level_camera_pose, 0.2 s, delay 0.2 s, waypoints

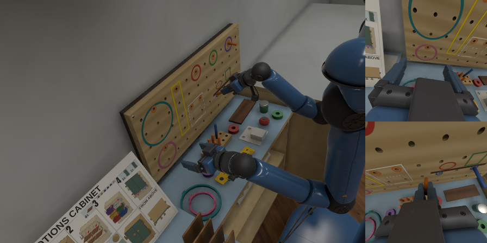R 73 728 1059, -61 62 49, 60 -4 80, 11. L -83 740 693, -70 35 62, 66 0 75, 94. Base. Camera 1016, -11 64 76, 99 17 0
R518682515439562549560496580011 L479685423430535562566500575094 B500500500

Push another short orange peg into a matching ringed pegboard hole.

R523660523422519560560497580000
